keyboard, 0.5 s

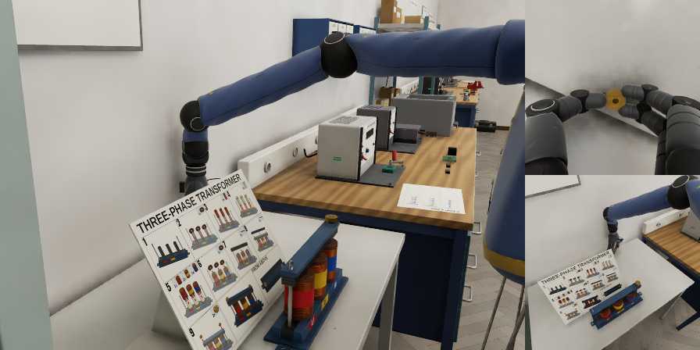R -192 534 1338, 0 100 0, 2 0 -100, 17, tips 0 -19 156, 15 21 159, -15 19 158. Base. Camera 551, 0 26 97, 100 -1 0

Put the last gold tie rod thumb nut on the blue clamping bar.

> d53 r86 s26 q5 x15 thumb 0 -4 2 index 0 4 2 middle 0 4 2
